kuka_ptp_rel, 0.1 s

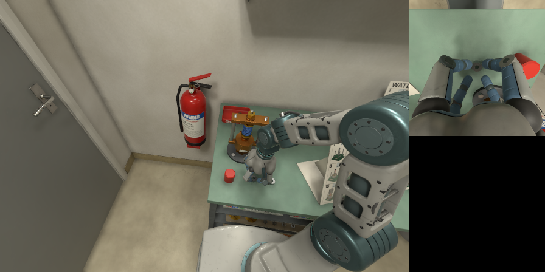R joints 58 -89 16 131 0 33 -13, 398 12 863, 0 0 -100, 72 70 0, 36, tips 0 -27 158, 29 0 157, 0 28 158, -28 0 158. Torso joints 593. Base. Camera 16 173 1559, 62 8 -78, 13 -99 0

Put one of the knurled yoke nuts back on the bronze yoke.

PTP_REL {A1 -0.13, A2 0.02, A3 1.11, A4 0.27, A5 0.00, A6 -1.38, A7 0.11}
GRIP(25.5)
SET_thumb({thumb_x 0.0, thumb_y 3.0, thumb_z 0.0})
SET_index({index_x -2.5, index_y 0.0, index_z 0.0})
SET_middle({middle_x 0.0, middle_y -2.8, middle_z 0.0})
SET_ring({ring_x 3.2, ring_y 0.0, ring_z 0.0})
